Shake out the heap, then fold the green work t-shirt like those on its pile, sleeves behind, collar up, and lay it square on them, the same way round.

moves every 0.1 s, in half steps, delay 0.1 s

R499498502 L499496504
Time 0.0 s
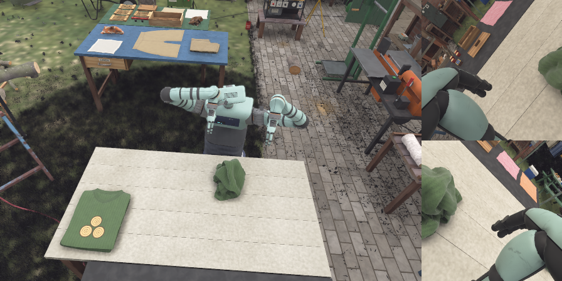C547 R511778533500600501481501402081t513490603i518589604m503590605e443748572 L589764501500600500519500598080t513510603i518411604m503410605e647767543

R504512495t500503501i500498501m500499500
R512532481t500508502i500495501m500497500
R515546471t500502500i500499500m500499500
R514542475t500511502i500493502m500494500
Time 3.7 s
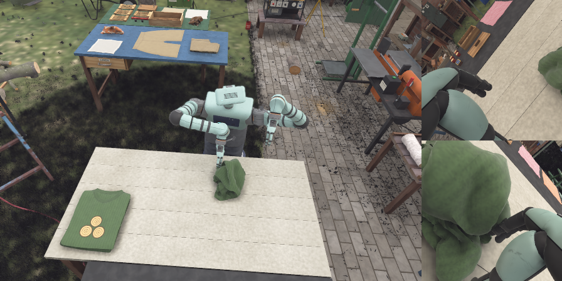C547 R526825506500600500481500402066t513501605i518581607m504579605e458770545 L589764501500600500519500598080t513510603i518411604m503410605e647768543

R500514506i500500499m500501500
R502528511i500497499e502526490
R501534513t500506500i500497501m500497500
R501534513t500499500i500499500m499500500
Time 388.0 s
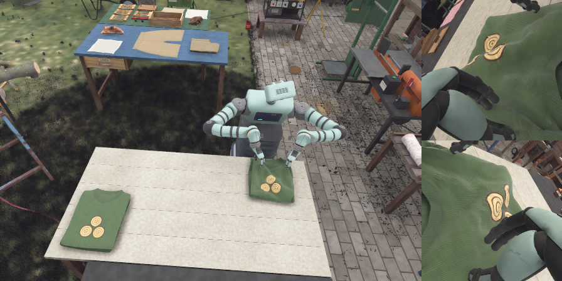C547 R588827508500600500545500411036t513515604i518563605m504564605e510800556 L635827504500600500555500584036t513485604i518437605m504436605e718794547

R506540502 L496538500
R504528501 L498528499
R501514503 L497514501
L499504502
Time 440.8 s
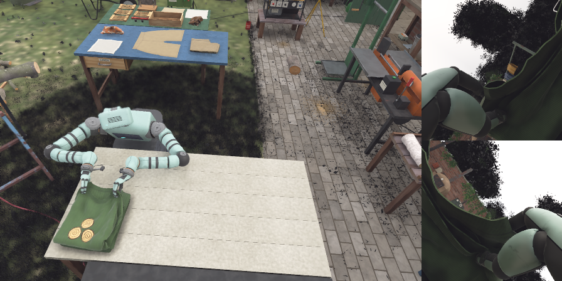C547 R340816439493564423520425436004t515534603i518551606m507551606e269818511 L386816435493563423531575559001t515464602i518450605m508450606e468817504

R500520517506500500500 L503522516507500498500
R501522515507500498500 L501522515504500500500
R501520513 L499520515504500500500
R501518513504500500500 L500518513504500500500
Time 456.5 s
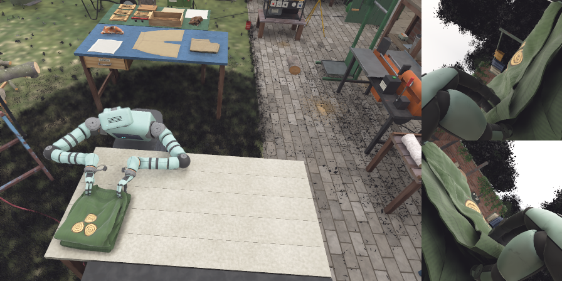C547 R340832447496573432521434428028t512519605i518560605m504560605e265823513 L387832445496573432530566569028t512480604i518440605m503440605e469823504

R501494503t500493500i500506500m500506500 L499494502502500501500t500507500i500494500m500493500
R499494502t500498500i500501500m500502500 L499494502t500502500i500499500m500499500
R499494502t500493500i500507500m500507500 L499494504t500507500i500493500m500494500
L500494504t500506500m500495500
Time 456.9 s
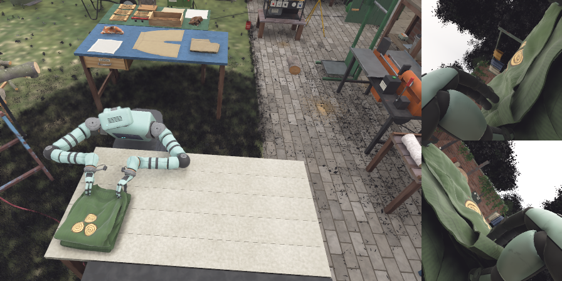C547 R340831447496574433521435427037t512515605i518564605m504564605e265822513 L387831444496574433530565570037t512485604i518436605m503435605e469822504

R500494504
Rt500497500
R500496504t500497500 L500496504
R500496506t500498500 L500496506
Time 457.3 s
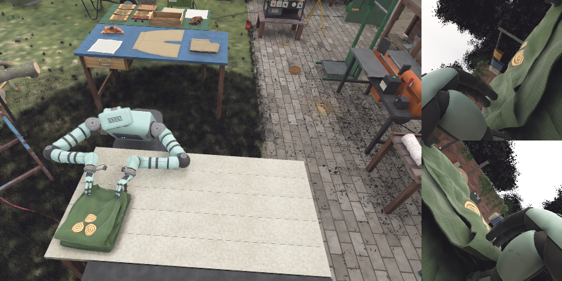C547 R341831448496574433521435427046t512510605i518569605m504569605e265822513 L387831445496574433530565570047t512490604i518431605m503430605e469822504

R501494513t500499500 L500494513
R500494522 L500494522
R500494523 L501494526
R502494524 L501494526
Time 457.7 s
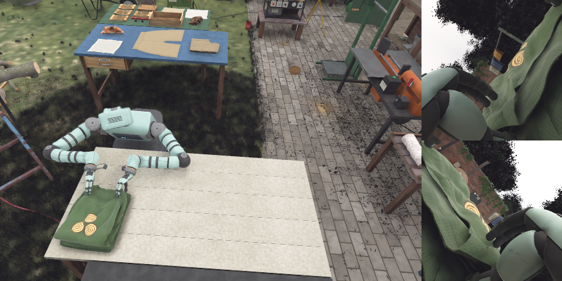C547 R341831450496574433521435427047t512509605i518569605m504569605e265822514 L387830447496574433530565570047t512490604i518431605m503430605e469822505

R502494524502500501500 L502494524
R502494524 L500494523e506492502
R502494524 L500492523
R501494526 L501494526
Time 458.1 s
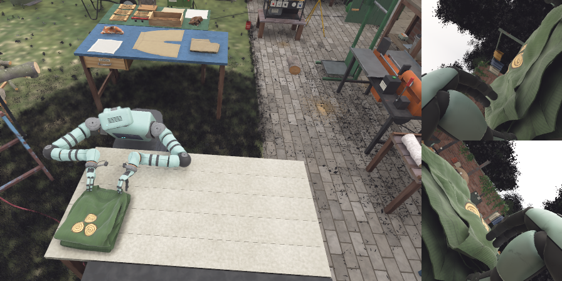C547 R341830455496574433521435427048t512509605i518569605m504569605e264822514 L387830452496574432530565569047t512491604i518431605m503430605e470820505

R501494526e497494503 L502494524
R502492524 L502492524
R502486522 L500486523503500499500
R501480520504500500500 L500480522504500500500
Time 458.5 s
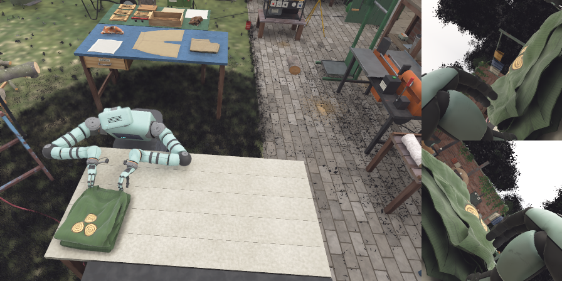C547 R341829460496574433521435427048t512509605i518569605m504569605e264820515 L387829457496574432530565570047t512491604i518431605m503430605e471819506

R501476520 L501476520504500500500
R500476522504500500500 L500476522504500500500
R500476522504500500500 L500476522504500500500
R501474520504500500500 L501476520504500500500
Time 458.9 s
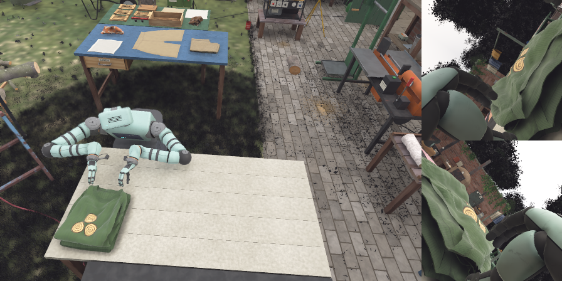C547 R341825464496576435521437425048t512509605i518569605m504569605e264817515 L388825461496576435530563572047t512491604i518431605m503430605e471816506

R501476520504500500500 L501476520504500500500
R501478520504500500500 L499478519504500500500
R501486513 L500484513
hold
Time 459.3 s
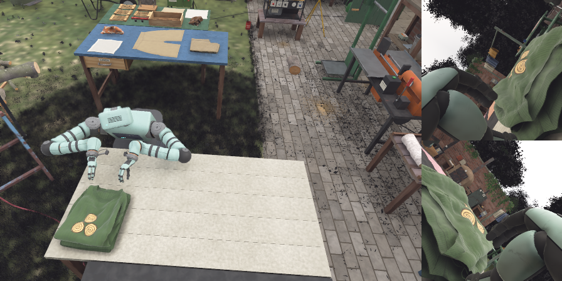C547 R342821468497578438521440423048t512509605i518569605m504569605e264813515 L388821465496578438530560574047t512491604i518431605m503430605e471812507

hold
hold
R497484501506498502500 L501486503504502500500
R493472502510498502500 L506472502511502500500
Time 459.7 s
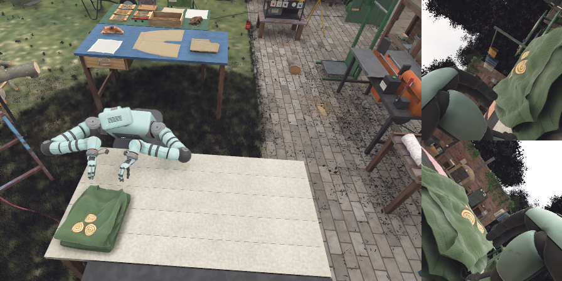C547 R342820469497579438521440423048t512509605i518569605m504569605e265813515 L388820466496578438530560574047t512491604i518431605m503430605e471811507

R489462500515498501500 L509460499514502497500
R488454498516496502500 L510454495517504496500
R485446494521494501500 L514448492520504497500
R482442491523494502500 L516442491523506496500
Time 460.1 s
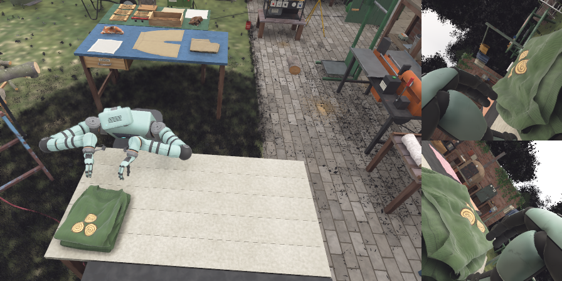C547 R340813468497585447524449417048t512509605i518569605m504569605e263807517 L390813465497584446533552579047t512491604i518431605m503430605e472806509

R481438488525494503500 L518438487526506495500
R477434487525494501500 L518434486525506497500
R476434484525492501500 L520434482525506497500
R475436480525492501500 L520436475525508497500
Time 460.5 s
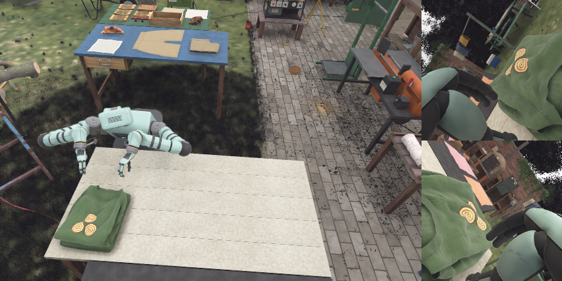C547 R335800466498593464528466410048t512509605i518569605m504569605e264799519 L394801463497593464538535586048t512491604i518431605m503430605e470799510

R475440471523494500500 L518440468523508496500
R474444467521494501500 L518444464520506497500
R475450465519494501500 L518450464518504498500
R476456467517496500500 L517456466516504497500
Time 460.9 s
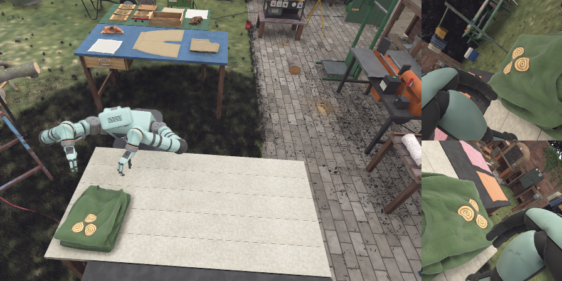C547 R330788460499598482534483407048t512509605i518569605m504569605e270792517 L398788456498598482544517588048t512491604i518431605m503430605e464793508

R480464473513498500500 L512464473513504499500
R486472480508498501500 L508472479509504499500
R493484491 L504482489
R497492501500500500500
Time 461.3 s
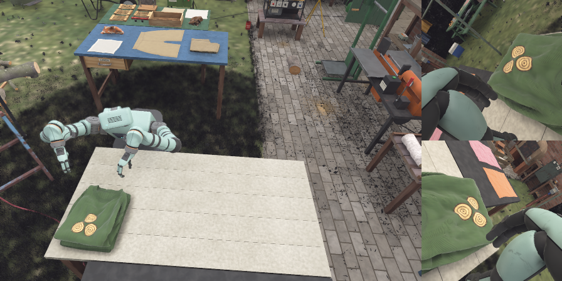C547 R325780454499600493537494407048t512509605i518569605m504569605e277787515 L401780450499600493548507588048t512491604i518431605m503430605e456788506

hold
hold
Lt501500500i500499500
Lt514493501i500491499m500497501
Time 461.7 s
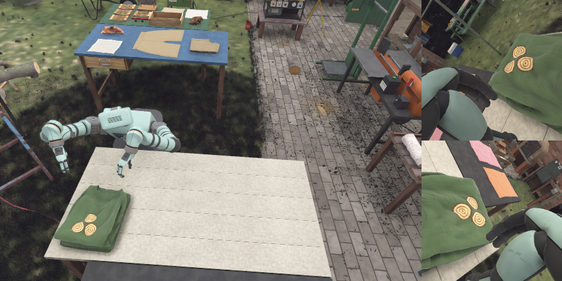C547 R325780453499600493537494407048t512509605i518569605m504569605e278787515 L401780449499600493548507588048t512491604i518431605m503430605e455787506

Lt535476495i502476495m500484501
Lt545456482i503459485m500463496
Lt534442467i504459478m501450484
Lt501439460i503472481m501457480
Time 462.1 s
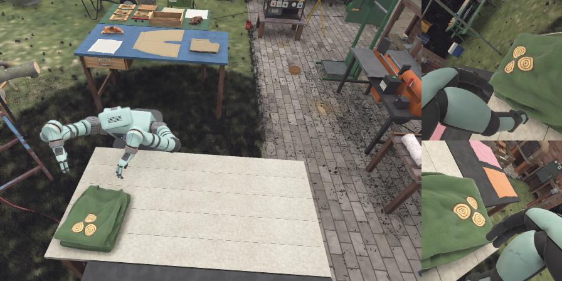C547 R325780453499600493537494407048t512509605i518569605m504569605e278787515 L401780449499600493548507588048t544473602i519408602m503415607e455787506

Lt488458470
Lt485478485i501495494m500490491
hold
Rt501500500 Lt497498499
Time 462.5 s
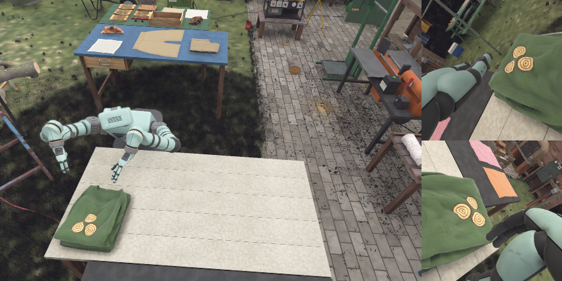C547 R325780453499600493537494407048t512509605i518569605m504569605e278787515 L401780449499600493548507588027t552416564i522381583m504373588e455787506

Rt514505501i501509499m500504501 Lt498500501
Rt536525494i502524495m500514501 Lt499500500
Rt546545481i504542484m500541494
Rt533560466i504541479m500547487
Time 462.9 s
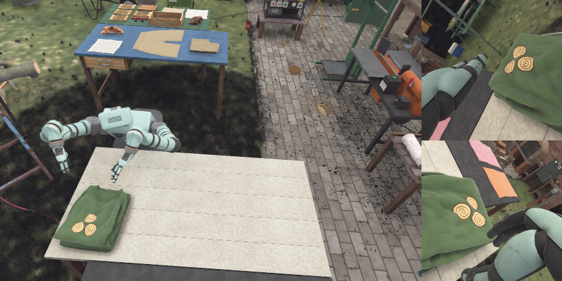C547 R325780453499600493537494407049t526514605i518578605m504574606e278787515 L401780449499600493548507588025t546413563i522380581m504371586e455787506

Rt506559461i503525485m500540483
Rt488541472i501510492
Rt484521486i500504496m500510491
Rt490506498m500506494
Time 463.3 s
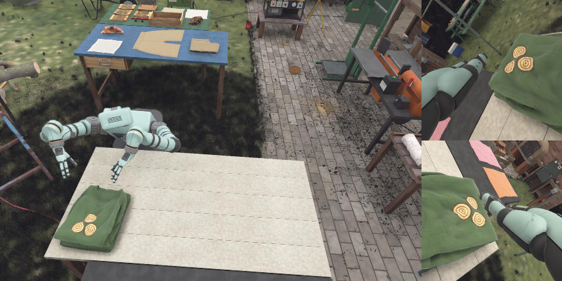C547 R325780453499600493537494407027t558580565i522617586m503622592e278787515 L401780449499600493548507588025t547413562i522380581m504371586e455787506

R500498500t495502500i500502497 L499498502
R503500493i501503496 L498500493500498500500
R504504484498502499500m500501499 L494502483
R507506477496504499500i500502497 L490506475497498501500
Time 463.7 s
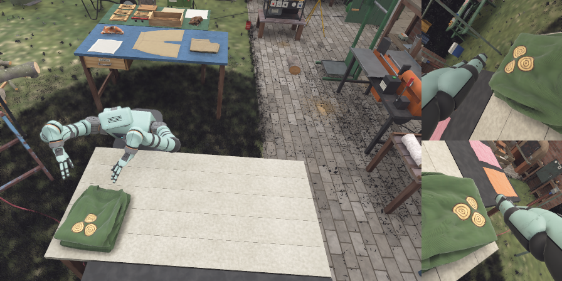C547 R325780452499600493537494407024t547586563i522618584m503628586e278787515 L401780448499600493547507588025t547413562i522380581m504371586e455787505

R509508471494504498500t500501499 L488510470495498502500
R511512466494504498500 L489512466495498502500
R510516463494504498500 L488514463495496502500
R510518461494506498500 L485518460495496502500
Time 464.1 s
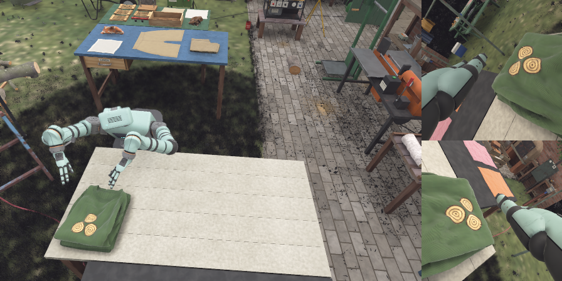C547 R327783445501600490534491406024t547587563i522618584m503629586e282789512 L398783441498600491546509588025t547413562i522380581m504371586e451789503

R512520457493506497500 L482520457494496504500
R514524456493506497500 L482522457492496503500
R514528456493506497500 L483526455492496503500
R513530456492508499500 L485530456492496503500
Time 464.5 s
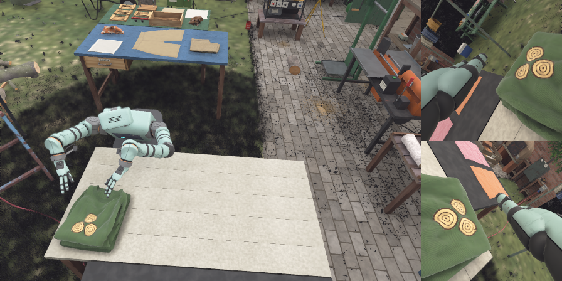C547 R329787436502599487530487406024t547587562i522618584m503629586e286793509 L395787432496599488543513589025t547413562i523380581m504371586e446793500

R513534456493508497500 L485532456492496503500
R514536458491508496500 L484534458492496503500
R513538460491508496500 L484536458492494503500
R510540461491506496500 L483538459492494505500
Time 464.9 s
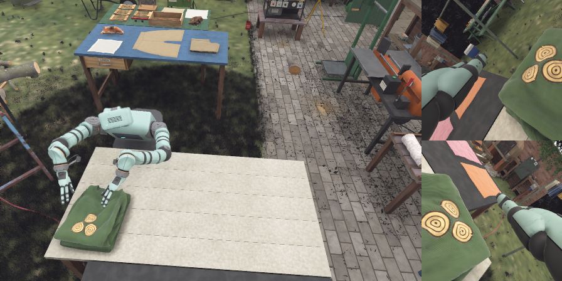C547 R333796424503598481524481405024t547587562i522618584m503629586e290797506 L391796420494598482539519590025t547413562i523380581m504371586e442798497

R512542462491506496500 L486540463492496505500
R512542464491508496500 L487540465492496503500
R510544467493508497500 L489540466492494503500
R509544471493506497500 L488540470492496503500
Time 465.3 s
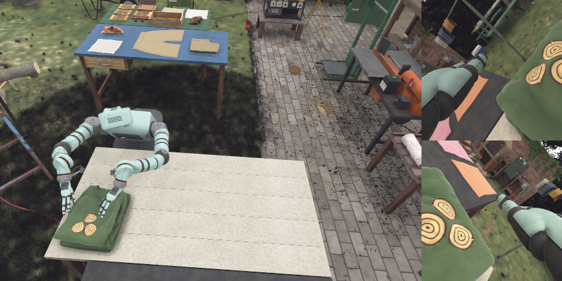C547 R336806415504597474518474405024t547587562i522618584m503629586e293803503 L388805410491597477535525590025t547413562i523380581m504371586e439803494

R511544472494506498500 L489544472495496502500
R510546474 L488544474496496500500
R509548476497504501500 L492546476497496501500
R507548481 L492544482
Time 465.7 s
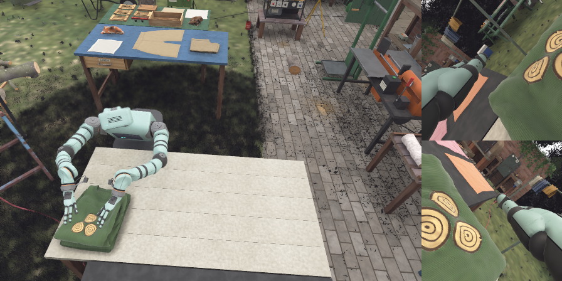C547 R337815408504596471514471405024t547587562i522618584m503629586e297809501 L386814404491596473532529590025t547413562i523380581m504371586e435809493

R504546489498502499500 L493544489497498501500
R501540496 L498540495
R500538500498502499500 L500538500498498499500
R499532502 L500534504
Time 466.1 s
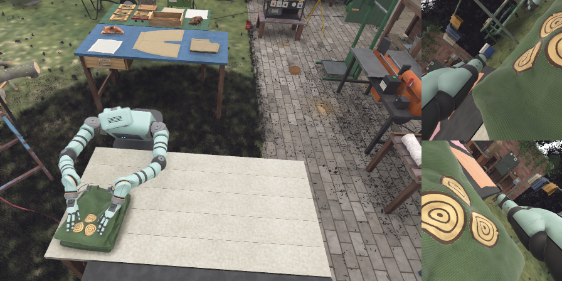C547 R339827404504595470512470405024t547587562i522618584m503629586e298814500 L384826399490595471530530590025t547413562i523380581m504371586e434814492

R499528504 L500532504
R500522504 L500524504
R500518504 L500518504
R500508504 L500508504
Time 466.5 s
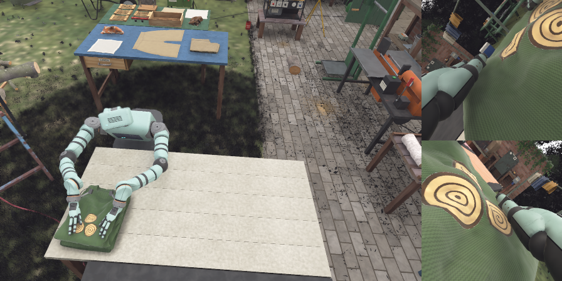C547 R339834403503595469511469405024t547587562i522618584m503629586e296818500 L384833399491595471529531591025t547413562i523380581m504371586e436819492

hold
hold
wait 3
L500498504
R500496506
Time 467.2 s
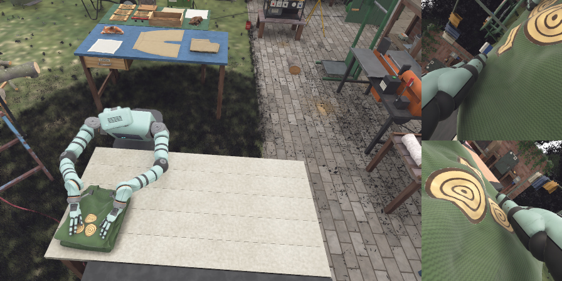C547 R339836403503595470511469405024t547587562i522618584m503629586e296819500 L384835399491595471530531591025t547413562i523380581m504371586e437820492

hold
R499496504
hold
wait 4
R500500504 L500500506
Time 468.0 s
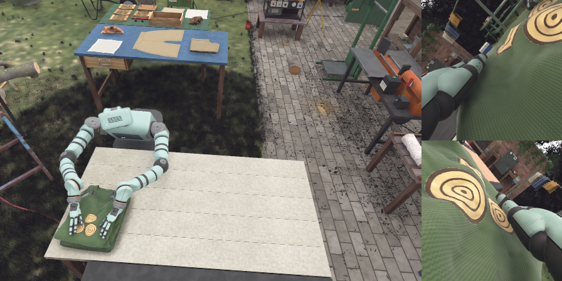C547 R339836403503595469511469405024t547587562i522618584m503629586e296819500 L384835399491595471529531591025t547413562i523380581m504371586e437820492

hold
R498500506 L500500504
R498500506 L500500504
R499500504 L500500504
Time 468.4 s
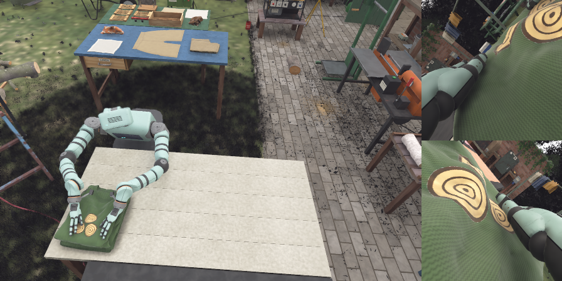C547 R339837404503595469511469405024t547587562i522618584m503629586e296820500 L384836399491595471529531591025t547413562i523380581m504371586e437820492

R500500504 L499500504
R500500504 L499500504
R499500504 L500502504
R500500504 L500502506
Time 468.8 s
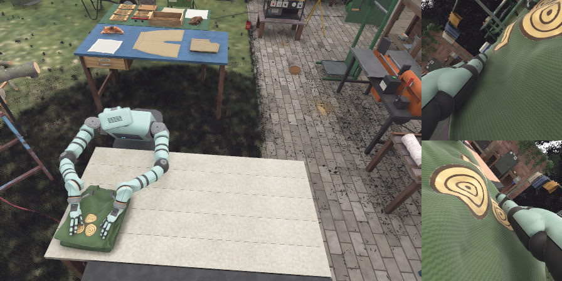C547 R339837404503595469511469405024t547587562i522618584m503629586e295820500 L384836399491595471529531591025t547413562i523380581m504371586e437821492

R500500504 L500502506
R500500506
L500500504
R499500504 L500500504
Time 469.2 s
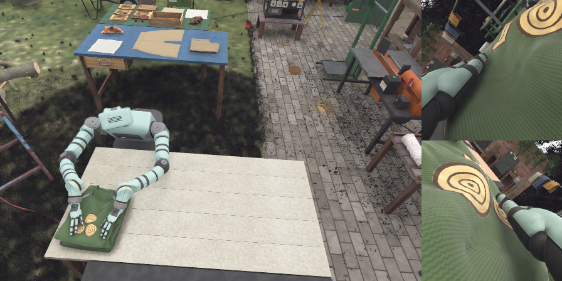C547 R339838404503595469511469405024t547587562i522618584m503629586e295821501 L384837400491595471529531591025t547413562i523380581m504371586e438821492

R499502504 L500500504
L500500504
R500500504 L500500504
R500500504 L500500504
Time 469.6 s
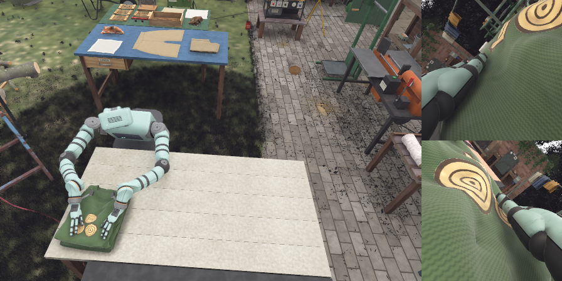C547 R339839404503595469511469405024t547587562i522618584m503629586e295821501 L384838400491595471529531591025t547413562i523380581m504371586e438822492

R500502504 L500500504
L499500504
R498500506 L499500504
hold
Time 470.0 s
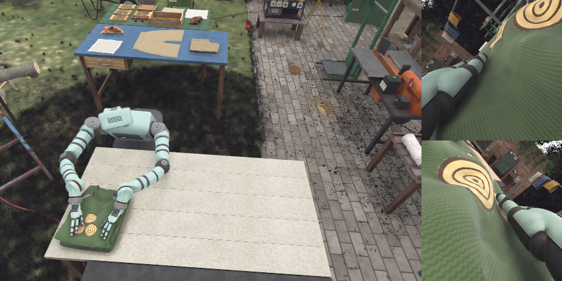C547 R339840404503595469511469405024t547587562i522618584m503629586e295822501 L384839400491595471529531591025t547413562i523380581m504371586e439822492

hold
R501496503
hold
hold
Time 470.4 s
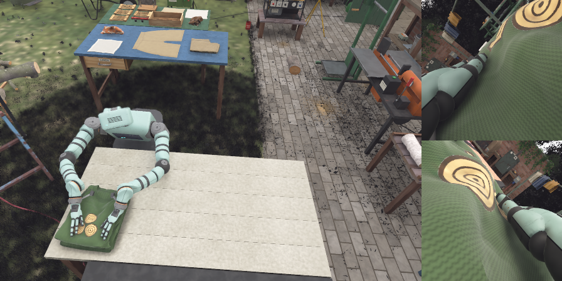C547 R339840404503595469511469405024t547587562i522618584m503629586e294822501 L384839400491595471529531591025t547413562i523380581m504371586e439822492

hold
R500498504 L500498504
R500500506 L500500504
R498502506 L500500504
R499500504
L500500504
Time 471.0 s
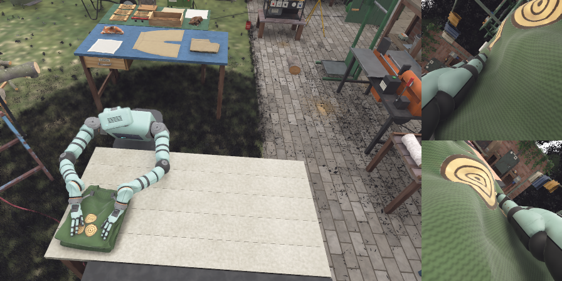C547 R339841404503595469511469405024t547587562i522618584m503629586e294822501 L384840400491595471529531591025t547413562i523380581m504371586e439823492

R500500504
L501500503
R500500504
R500500504 L500500504
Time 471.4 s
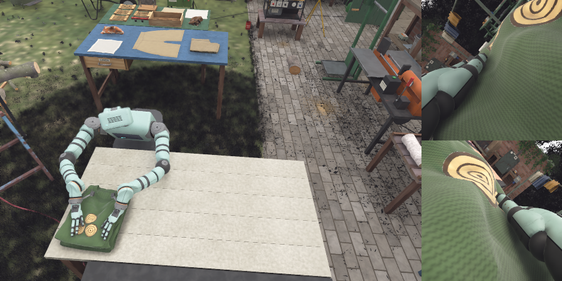C547 R339841405503595469511469405024t547587562i522618584m503629586e294823501 L384840400491595471529531591025t547413562i523380581m504371586e439823492

R499500504i501503496 Lm500501500
R499500504 L500500504
Ri501503495
R500500504
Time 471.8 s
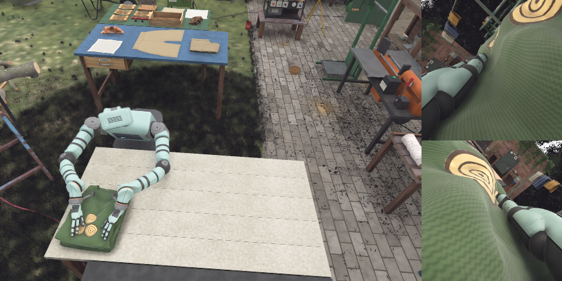C547 R339842405503595469511469405024t547587562i522619584m503629586e294823501 L385841400491595471529531591025t547413562i523380581m504372586e439823492

R500500504i500502497 L500500504m500499500
R499500504
R499500504i500501499
R500500504i500502498 L500498504m500501501
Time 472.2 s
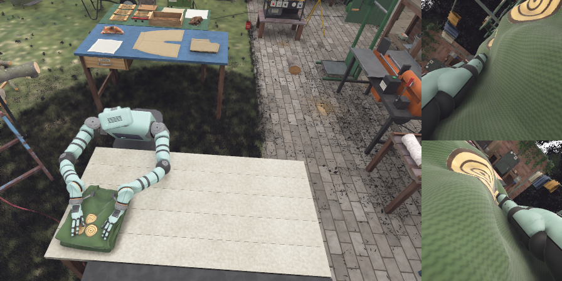C547 R339842405503595469511469406024t547587562i523620583m503629585e293823501 L385841400491595471529531591025t547413562i523380581m504370585e439824492

R500500504 L500500504
R499500504i500502497
hold
Ri500501499m501500501 Li500500501
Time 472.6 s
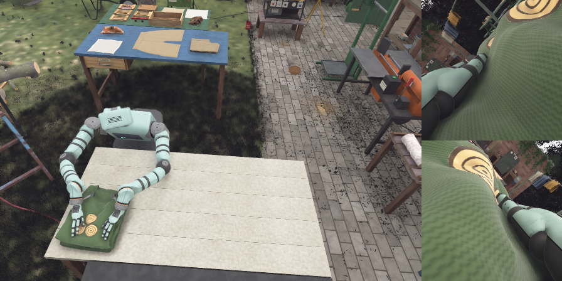C547 R339843405503595469511469406025t547587562i523621581m503629585e293824501 L385842400491595471529531591025t547413562i523380581m504371586e440824492

hold
R500498504
hold
Rm500500499
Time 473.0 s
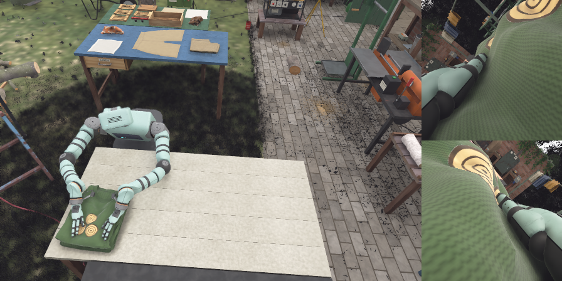C547 R339843405503595469511469406026t547587562i523622580m504630585e293824501 L385842400491595471529531591025t547413562i523379581m504371585e440824492

hold
Rm499499500
hold
Rm499498502
hold
R499488504 L499490504
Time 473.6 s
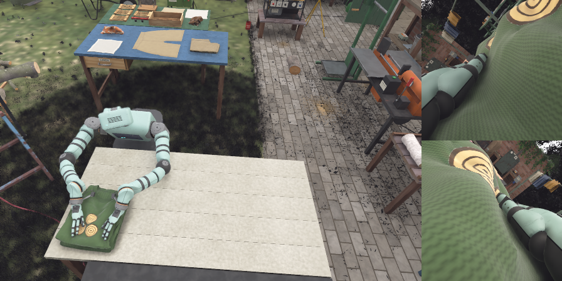C547 R339843405503595469511469405025t547587562i523622580m503629585e293824501 L385842400491595471529531591025t547413562i523379581m504371585e440824492

R499478504 L499480504i500501500
R500470504 L500470504
R500462504m500501500 L500462504
R500456504 L501456503i500499499
